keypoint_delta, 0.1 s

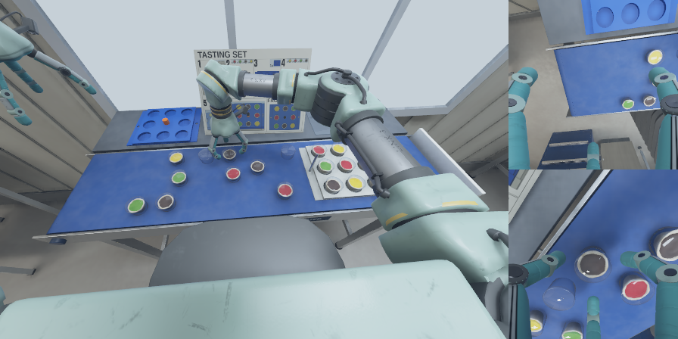R -90 451 414, 0 100 0, 29 0 -96, 77, tips 0 -47 147, 40 23 146, -40 23 146. L -494 235 382, 0 100 0, 89 0 47, 142, tips 0 82 147, 71 -41 147, -71 -41 147. Base. Camera 506, 0 81 58, 100 0 0

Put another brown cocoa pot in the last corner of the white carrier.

R500504500501499495499499503t500504500i497498501m503498501 L500500500 B500500500
